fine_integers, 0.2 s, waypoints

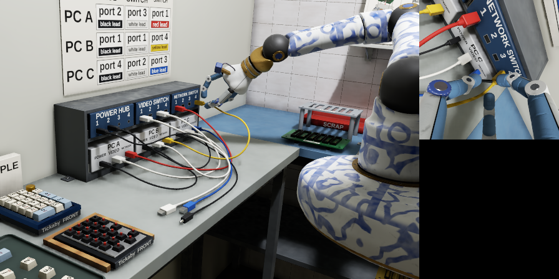R 607 -173 131, 74 9 -67, 44 -81 38, 26, tips 0 -21 147, 18 10 146, -18 11 146. Base. Camera -35 862 383, 50 -82 -29, -84 -54 6
60730,-17288,13136,25786,8820,11881,2617,0,-2141,14665,1782,1028,14639,-1834,1080,14645,0,0,0

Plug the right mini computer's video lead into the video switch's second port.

57313,-13394,13981,25640,11172,12048,2763,0,-2175,14662,1865,1081,14667,-1809,1053,14653,-1,2,2
